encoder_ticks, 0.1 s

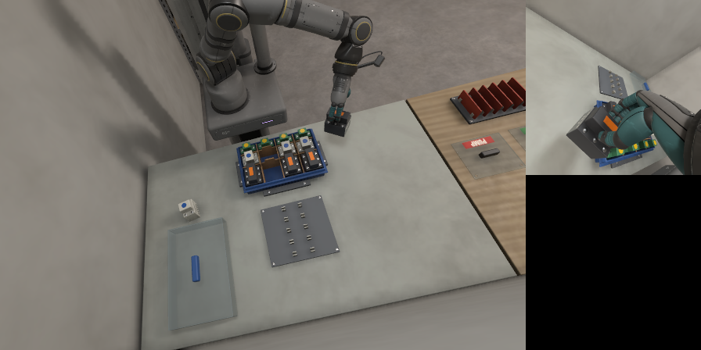R joints -27 30 51 102 124 -85 -45, 303 321 160, 0 0 -100, 78 -62 0, 23, tips 13 21 104, 18 56 105, 3 57 106. Torso joints 536. Base. Camera 781 102 773, -48 -6 -87, 19 97 -17
1743,2388,2623,3206,3461,1082,1531,23,13,21,104,18,56,105,3,57,106,536,0,0,2048

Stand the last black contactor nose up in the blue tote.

1824,2329,2610,3265,3528,1088,1572,8,14,40,98,17,46,102,3,49,103,536,0,0,2048
